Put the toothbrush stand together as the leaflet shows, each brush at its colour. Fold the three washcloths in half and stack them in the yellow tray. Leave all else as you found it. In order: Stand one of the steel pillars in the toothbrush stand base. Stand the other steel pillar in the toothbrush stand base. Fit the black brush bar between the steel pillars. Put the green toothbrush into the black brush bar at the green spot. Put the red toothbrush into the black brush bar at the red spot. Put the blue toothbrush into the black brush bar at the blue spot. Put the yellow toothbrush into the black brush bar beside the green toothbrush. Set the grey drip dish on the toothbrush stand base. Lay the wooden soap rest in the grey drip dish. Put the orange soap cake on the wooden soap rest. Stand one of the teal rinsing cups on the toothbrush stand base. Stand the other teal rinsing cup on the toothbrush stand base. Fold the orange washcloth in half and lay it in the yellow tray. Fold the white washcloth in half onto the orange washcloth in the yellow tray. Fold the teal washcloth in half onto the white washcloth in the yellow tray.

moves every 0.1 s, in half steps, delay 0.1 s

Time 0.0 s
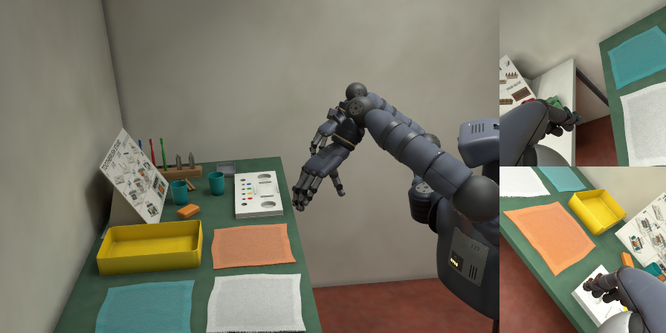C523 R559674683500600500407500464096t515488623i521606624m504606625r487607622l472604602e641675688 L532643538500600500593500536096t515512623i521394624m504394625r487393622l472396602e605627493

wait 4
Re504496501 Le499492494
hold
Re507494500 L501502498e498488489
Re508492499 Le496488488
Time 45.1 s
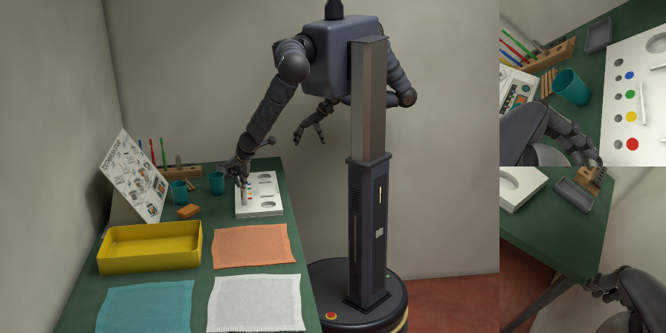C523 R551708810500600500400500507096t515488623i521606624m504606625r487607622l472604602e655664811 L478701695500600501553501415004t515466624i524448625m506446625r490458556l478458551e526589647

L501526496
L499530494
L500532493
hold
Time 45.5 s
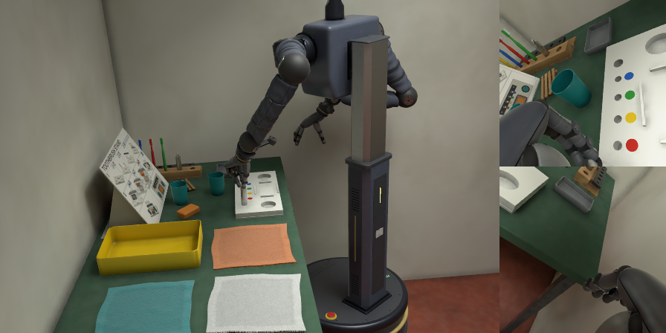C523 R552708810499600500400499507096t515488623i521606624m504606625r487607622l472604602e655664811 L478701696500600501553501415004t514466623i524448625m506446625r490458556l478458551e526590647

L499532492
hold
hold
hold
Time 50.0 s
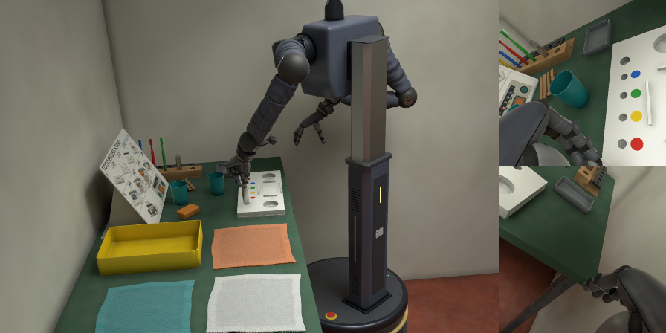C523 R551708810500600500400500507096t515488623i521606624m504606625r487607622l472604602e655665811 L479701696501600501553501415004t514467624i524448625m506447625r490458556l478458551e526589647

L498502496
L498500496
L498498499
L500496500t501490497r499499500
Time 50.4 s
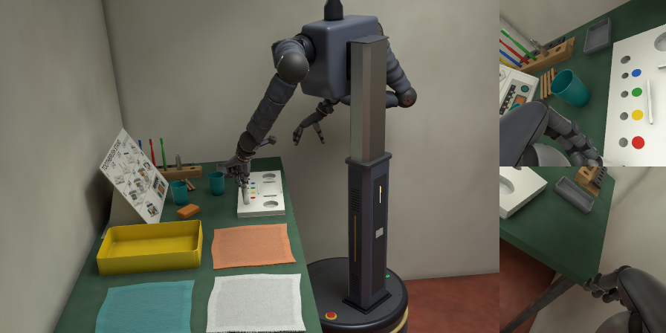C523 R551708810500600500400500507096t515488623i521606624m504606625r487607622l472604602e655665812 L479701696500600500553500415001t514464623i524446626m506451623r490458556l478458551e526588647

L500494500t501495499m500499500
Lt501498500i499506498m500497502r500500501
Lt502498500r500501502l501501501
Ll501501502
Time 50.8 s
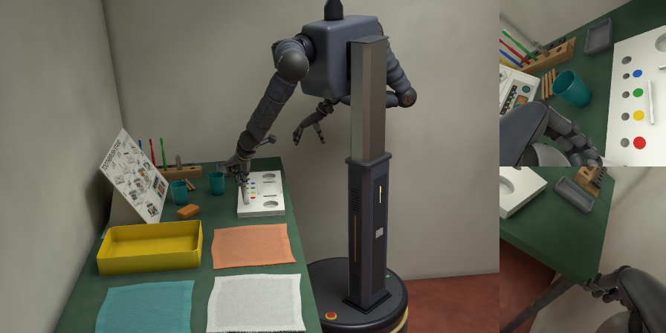C523 R551708810500600500400500507096t515488623i521606624m504606625r487607622l472604602e655664812 L479700696500600500553500415002t513466624i524447626m506449624r490458557l478458551e526587647

Lt502496499i499504498r500500502
L502500501
L504500501
L509500501
L509500501
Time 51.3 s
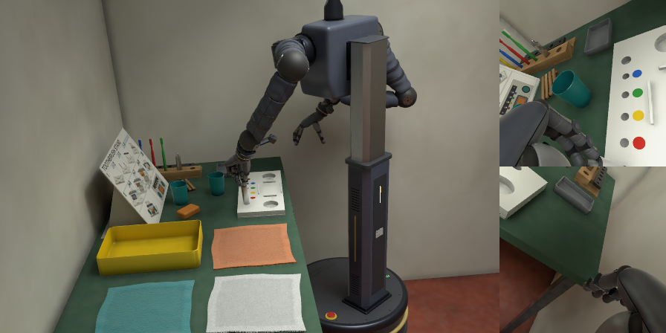C523 R551708810500600500400500507096t515488623i521606624m504606625r487607622l472604602e655664811 L479700696500600500553500415003t514466624i524447625m506448624r490458559l479459553e527587647

L508498503
L504494501t502495499l500500501
L503490500t503494498i498505498m500501499
L500488500t503493498i498506498r500500499l500500499
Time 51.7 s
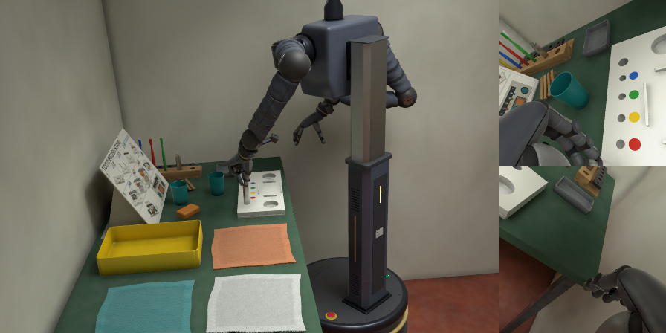C523 R551708810500600500400500507096t515488623i521606624m504606625r487607622l472604602e655664811 L481699696500600500553500415003t514466624i524447625m506448624r490458559l479459553e527587647

L500488500t503492498i498507498m500502499r500500498l500499498
L500488500t503492498i498508497r500499498
L500488500t503491497i498509496m500502499r500499498
Lt503491498l500500499
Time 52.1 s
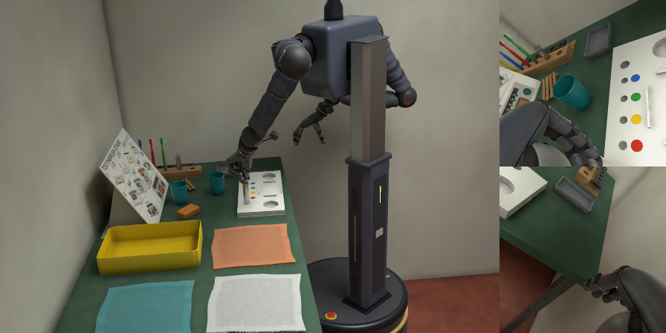C523 R551708810500600500400500507096t515488623i521606624m504606625r487607622l472604602e655664811 L481697696500600500553500415001t514464624i524447626m506450623r490458557l478459552e528584647

Li497509497
hold
hold
L500500500503500502500
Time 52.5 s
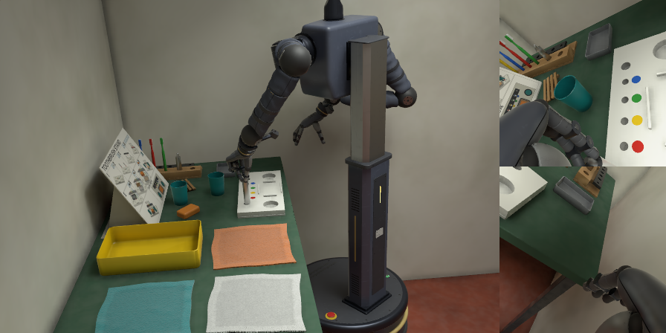C523 R551708810500600500400500507096t515488623i521606624m504606625r487607622l472604602e655664811 L481696696500600500553500415000t514464624i524447626m506451623r490457556l478459551e528583647

L500500497508500503500
L501500496509500504500
L502502497508500503500
L501502498506500502500
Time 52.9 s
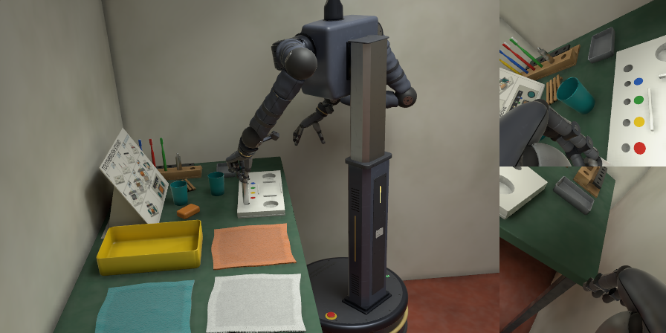C523 R551708810500600500400500507096t515488623i521606624m504606625r487607622l472604602e655664811 L480696696498600505553505416000t513464624i524447626m506451623r490457556l478459551e533587647

hold
hold
hold
L502500501
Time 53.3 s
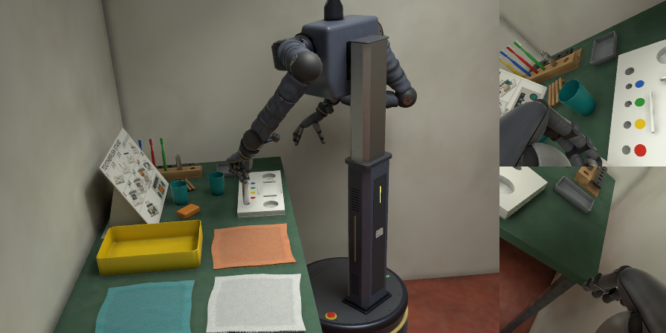C523 R551708810500600500400500507096t515488623i521606624m504606625r487607622l472604602e655664811 L480696695497600507553508416000t513464624i524447626m506451623r490457556l478459551e536589647

L503500502
L502504501e488496499
L500506500t505491497i498510496m500501500e491498499
L500506500
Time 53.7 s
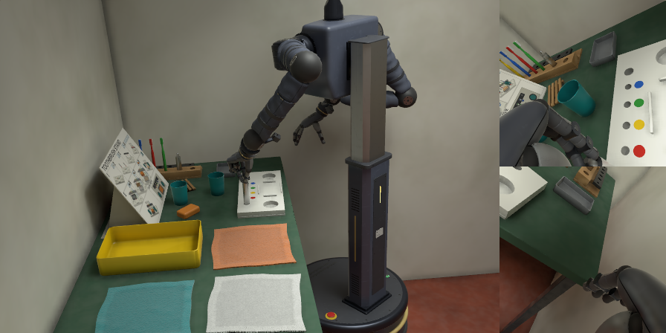C523 R551708810500600500400500507096t515488623i521606624m504606625r487607622l472604602e655664811 L481697696497600507553508416000t513464624i524447626m506451623r490457556l478459551e535588647

L500506500
L500506500
L500506500
L500504500
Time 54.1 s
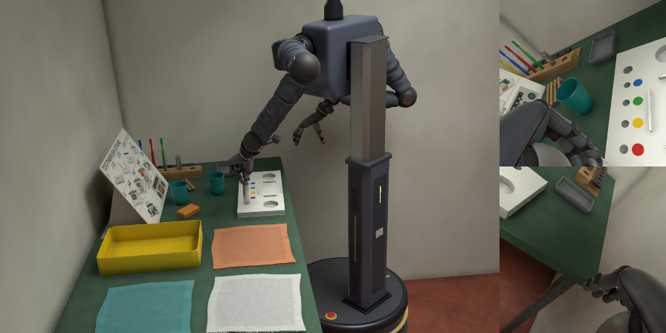C523 R551708810500600500400500507096t515488623i521606624m504606625r487607622l472604602e655664811 L481698696497600507553508416000t514463624i525447626m506452623r490457556l478459551e534589647

hold
hold
Li496511496
L500500500498500499500
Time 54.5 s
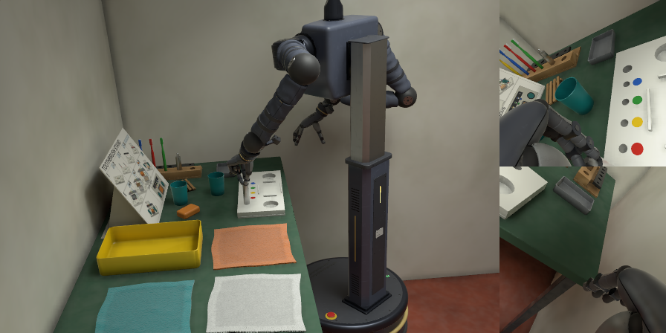C523 R551708810500600500400500507096t515488623i521606624m504606625r487607622l472604602e655664811 L481699696497600507553508416000t514464624i525447626m506452623r490457556l478459551e534590647

L499502502497500498500
L499506502494500498500
L499508502494500498500
L499508502494500498500
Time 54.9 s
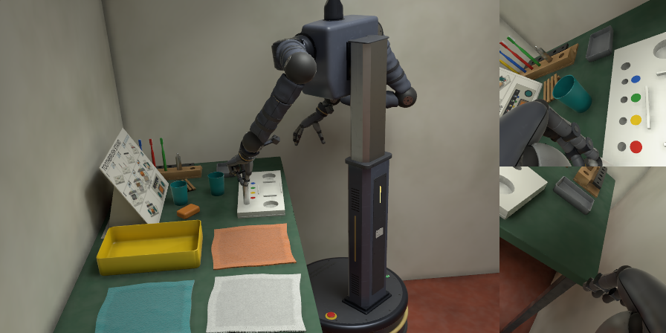C523 R551708810500600500400500507096t515488623i521606624m504606625r487607622l472604602e655664811 L481700696499600504553504415000t514464624i524447626m506452623r490457556l478459551e530589647

L500506500494500498500
L500506500494500498500t506491498i498509496
L500510500
L498514499
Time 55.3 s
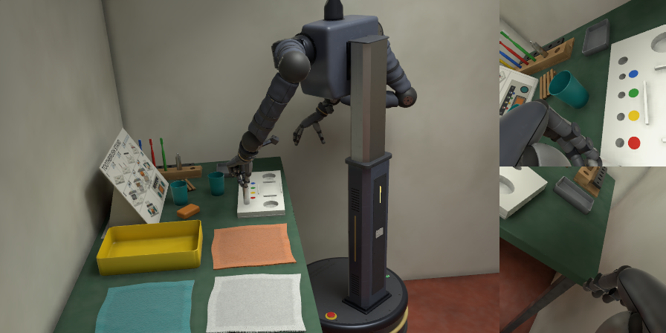C523 R551708810500600500400500507096t515488623i521606624m504606625r487607622l472604602e655664811 L480701696500600500553500415000t514465624i524448626m506452623r490457556l478459551e527588647

L497516498498500499500
L498522496t505489497
L496526495t502488496i498506498
L496530492e507526497
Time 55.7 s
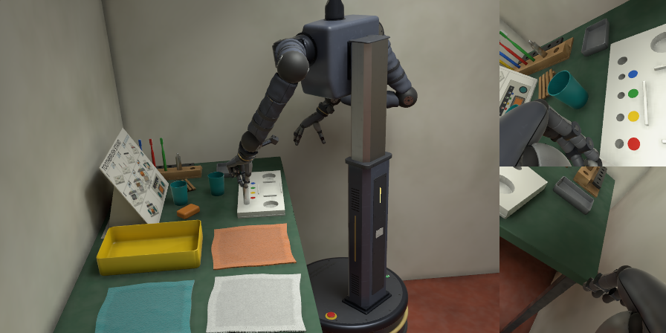C523 R551708810499600500400500507096t515488623i521606624m504606625r487607622l472604602e655664811 L480701696500600500553500415001t513466624i524449625m506452623r490457556l478459551e525588647

hold
hold
L499524492
L500516493
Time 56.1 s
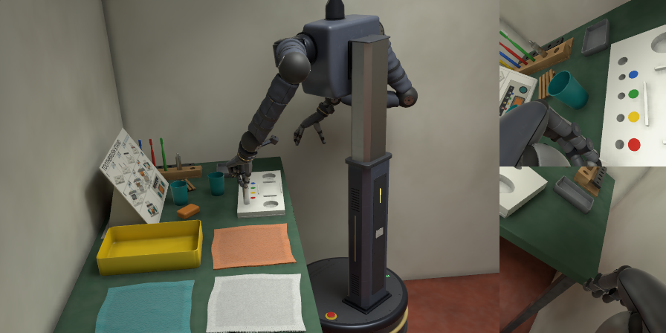C523 R552708810499600500400499507096t515488623i521606624m504606625r487607622l472604602e655664811 L480701697500600500553500415001t513467624i523450625m506452623r490457556l478459551e526589647

L499510494
L501504496
L502502497
hold
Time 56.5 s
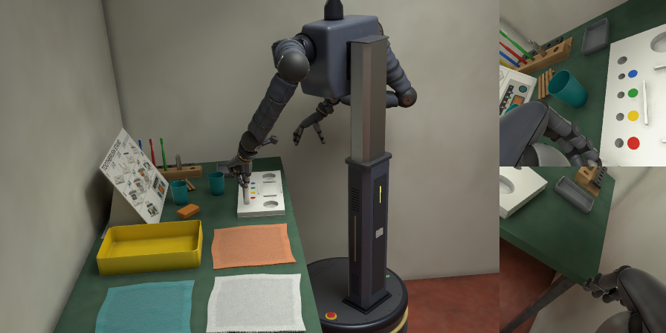C523 R551708810500600500400500507096t515488623i521606624m504606625r487607622l472604602e655664811 L480701696501600500553500415000t513465624i524448626m506452623r490457556l478459551e526588647

hold
L498502499t503491497
Lt502493499i499506498m500499501
Lt502495499i499505498m500498501
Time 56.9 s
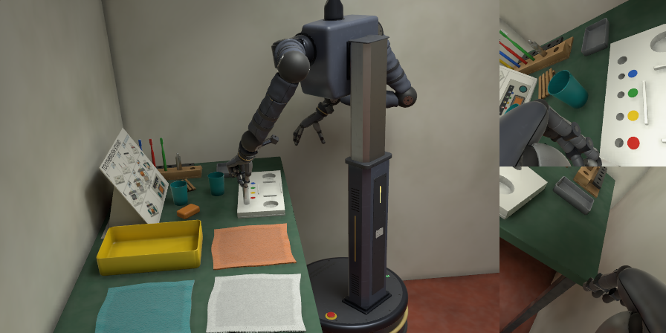C523 R551708810500600500400500507096t515488623i521606624m504606625r487607622l472604602e655664811 L480701696500600500553500415000t513465624i524447626m506452623r490457556l478459551e527588647

L500500500t502496499i499504498r500500501l501500501
Lm500498501r500501502l501500502
L500498500t502496499i499504499r500501503l501501502
L500496500t502497499l501501502
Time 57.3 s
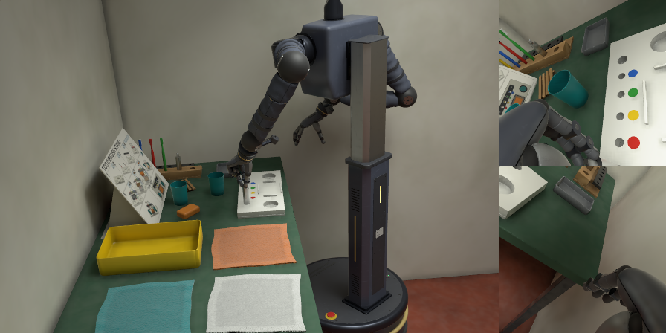C523 R551708810500600500400500507096t515488623i521606624m504606625r487607622l472604602e655664811 L480701696500600500553500415002t513465624i524447626m506450624r490458558l478459552e526588647

L500494500i499504499m500499500r500501502l500501502
hold
L500496500r500501502
Ll501500501
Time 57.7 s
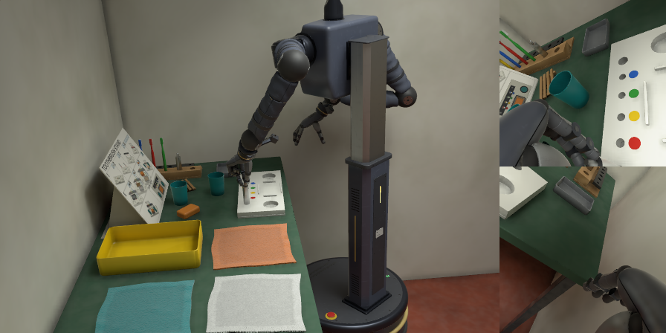C523 R551708810500600500400500507096t515488623i521606624m504606625r487607622l472604602e655664811 L480700696500600500553500415003t513466624i524448626m506449624r490459560l478460555e527587647

Lt502497500
hold
Ll500500501
hold
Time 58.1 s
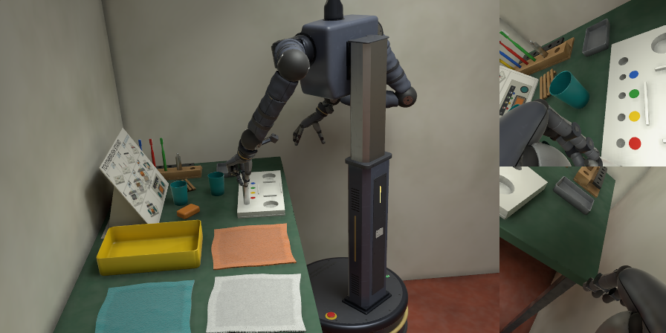C523 R551708810500600500400500507096t515488623i521606624m504606625r487607622l472604602e655664811 L480700696500600500553500415003t514466625i524448626m506449624r490459562l479460556e527587647

L500502500
L500506500
L500508500
L500506500
hold
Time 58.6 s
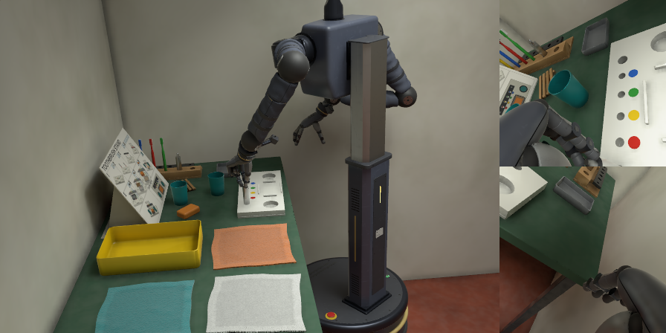C523 R551708810500600500400500507096t515488623i521606624m504606625r487607622l472604602e655664811 L480701696500600500553500415003t514466625i524448626m506449624r490459562l479460556e526588647

hold
L500504500t501498499i499501499
Lt501500500i500500501
Lt500502500i500498500m500498500
Lt500503500i500497500m500497500
Lt500504500i500495500m500495500
Lt501507500i501488501m500490501r500500501l500500501
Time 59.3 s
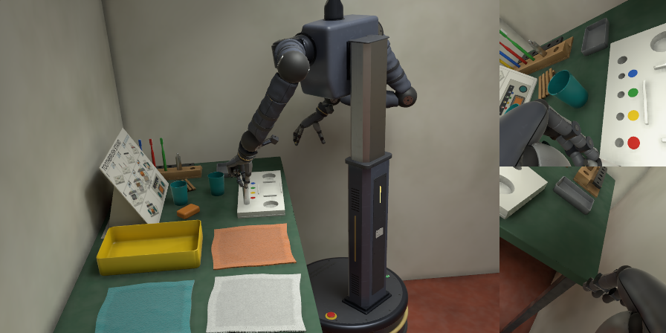C523 R551708810500600500400500507096t515488623i521606624m504606625r487607622l472604602e655664811 L480701696500600500553500415007t513468625i524447625m506447624r490459562l479460556e526588647

Lt501513500i500479500m500483501r500500502l500500502
Li499476499m500479501l500501502
Lt501506500i499482498m500480500r500500502l500500502
Li500496500m500490500r500500502
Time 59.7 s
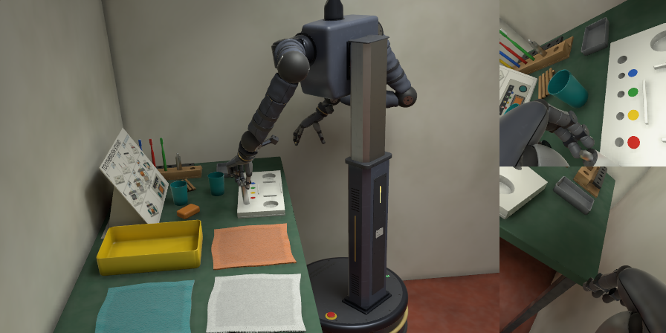C523 R551708810500600500400500507096t515488623i521606624m504606625r487607622l472604602e655664811 L480702696500600500553500415040t514480625i524424625m506427625r490459563l478461558e526588647

Li500504501m500501500l501500501
Lm500505501r500500502
hold
Lm500502500
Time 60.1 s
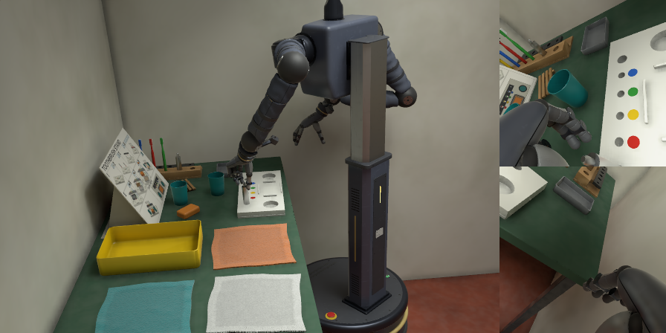C523 R551708810500600500400500507096t515488623i521606624m504606625r487607622l472604602e655664811 L480702696500600500553500415041t515481625i523425625m506424625r490459566l479461559e526588647

hold
hold
hold
hold
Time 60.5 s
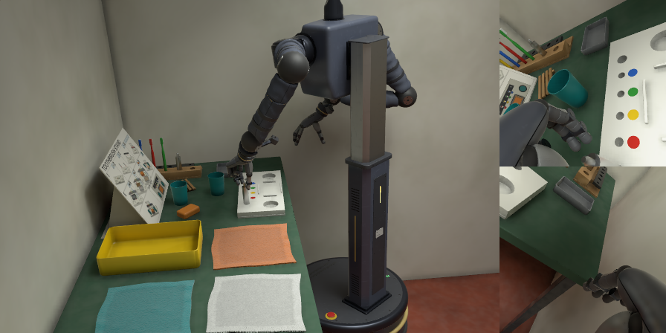C523 R551708810500600500400500507096t515488623i521606624m504606625r487607622l472604602e655664811 L480702696500600500553500415040t515481625i523426625m506426625r490459566l479461559e526588647

hold
hold
hold
hold
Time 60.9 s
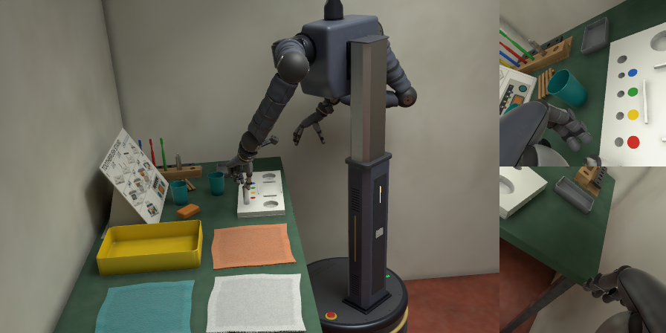C523 R551708810500600500400500507096t515488623i521606624m504606625r487607622l472604602e655664811 L480702696500600500553499415040t515481625i523426625m506426625r490459566l479461559e526588647

hold
hold
hold
hold
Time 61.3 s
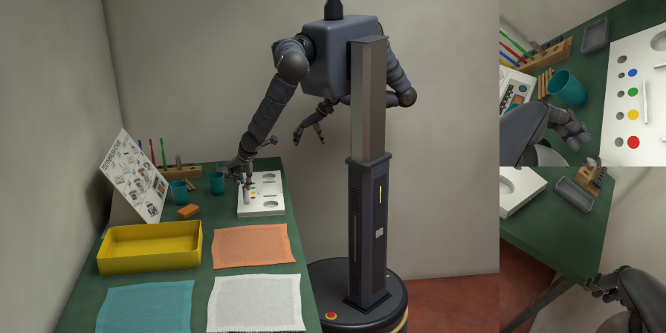C523 R551708810500600500400500507096t515488623i521606624m504606625r487607622l472604602e655664811 L480702696500600500553499415040t515481625i523426625m506426625r490459566l479461559e526588647

hold
L500496500
L500478503500498500500
L499460504500496500500
L499452504500494500500
L496452509500492500500
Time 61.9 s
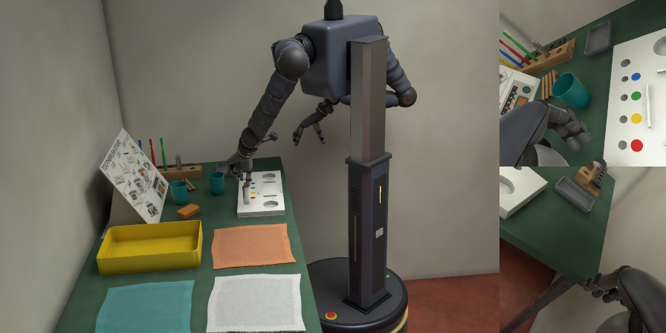C523 R551708810500600500400500507096t515488623i521606624m504606625r487607622l472604602e655664811 L480696696500600500555499416040t515481625i523426625m506426625r490459566l479461559e527581648

L478462528500484500500
L457470550500476500500
L446476562500472500500
L446476565500470500500
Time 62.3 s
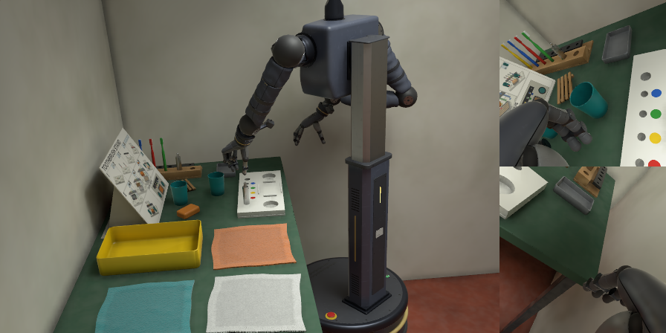C523 R551708810500600500400500507096t515488623i521606624m504606625r487607622l472604602e655664811 L476688702500600500564499423040t515481625i523426625m506426625r490459566l479461559e521576649

L448476563499470502500
L450474563500470503500e418494525
L452474561502468501500e421498528
L449474562500468500500e430510526
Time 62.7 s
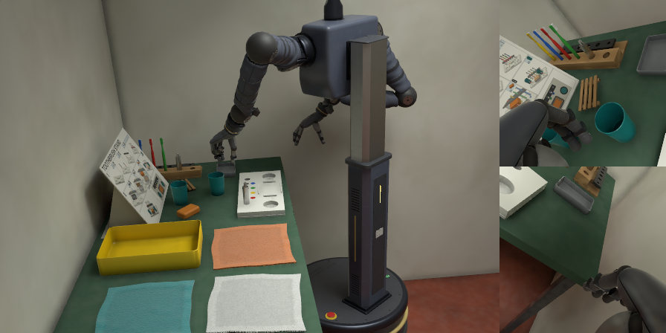C523 R551708810500600500400500507096t515488623i521606624m504606625r487607622l472604602e655664811 L463682718500600500581500442040t515481625i523426625m506426625r490459566l479461559e498573655

L448476563499470502500e434520524
L450478563499470502500e437530524
L452486561500470500500
L452494561500468500500
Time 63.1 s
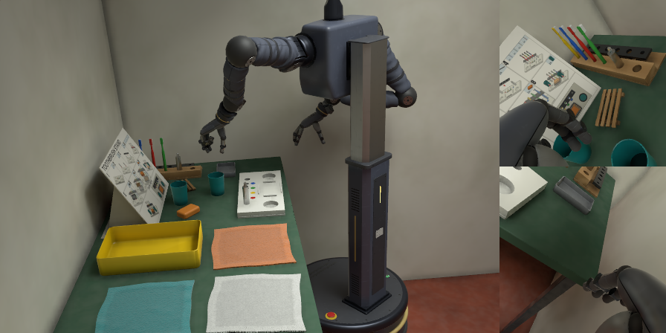C523 R551708810500600500400500507096t515488623i521606624m504606625r487607622l472604602e655664811 L453678730501600500592499460040t515481625i523426625m506426625r490459566l479461559e487577659

L453498562499466502500
L453500562499468502500
L453500562500468500500
L453500562500466500500
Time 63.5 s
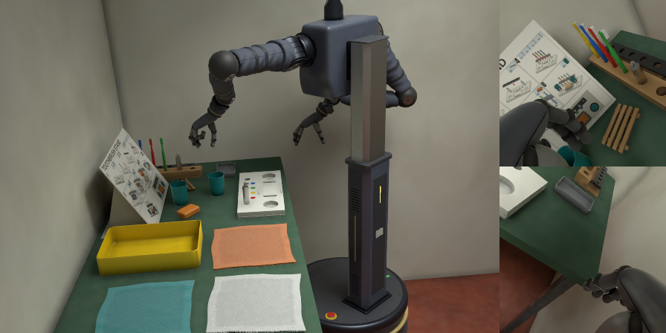C523 R551708810500600500400500507096t515488623i521606624m504606625r487607622l472604602e655664811 L441677745501600500599499486040t515481625i523426625m506426625r490459566l479461559e468592671

L454500561499466502500
L456500562499468502500
L455500564500468500500
L453500562502468501500
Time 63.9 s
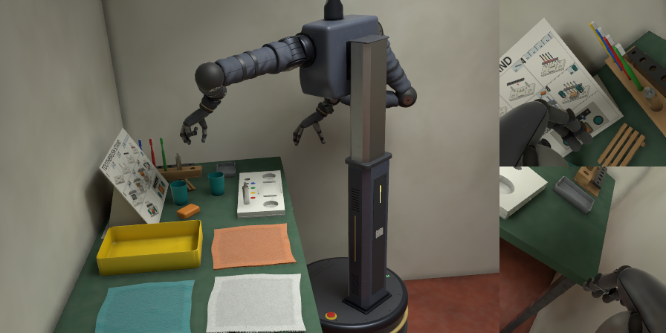C523 R551708810500600500400500507096t515488623i521606624m504606625r487607622l472604602e655664811 L433677756501600500600499508040t515481625i523426625m506426625r490459566l479461559e459600683

L453500562500468503500
L453498562499468502500e467526584
L455498564500468500500
L455502559500468500500
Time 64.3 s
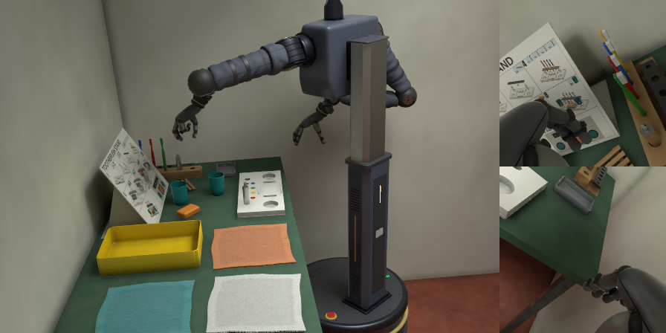C523 R551708810500600500400500507096t515488623i521606624m504606625r487607622l472604602e655664811 L421677772501600500594499535040t515481625i523426625m506426625r490459566l479461559e450608705

L467520540499476502500
L475536521499486502500
L477546511500490500500
L479546509502490501500
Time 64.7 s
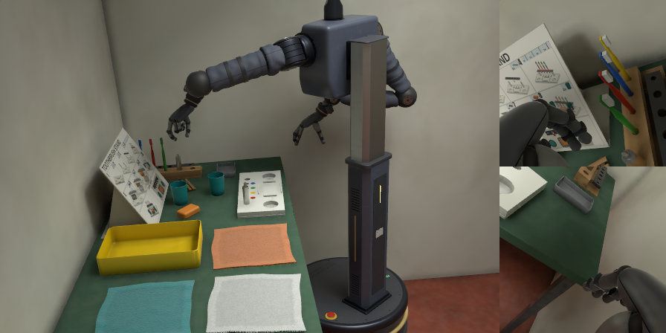C523 R551708810500600500400500507096t515488623i521606624m504606625r487607622l472604602e655664811 L414681780501600499587500549040t515481625i523426625m506426625r490459566l479461559e448612715

L480546511502490501500
L479542512500490500500
L487526508
hold
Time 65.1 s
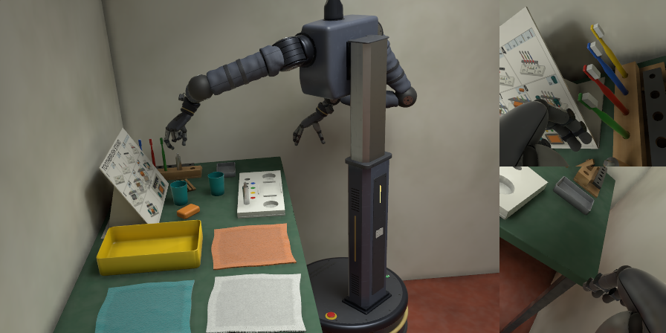C523 R551708810500600500400500507096t515488623i521606624m504606625r487607622l472604602e655664811 L409692782501600500583499556040t515481625i523426625m506426625r490459566l479461559e448618722

hold
hold
hold
hold
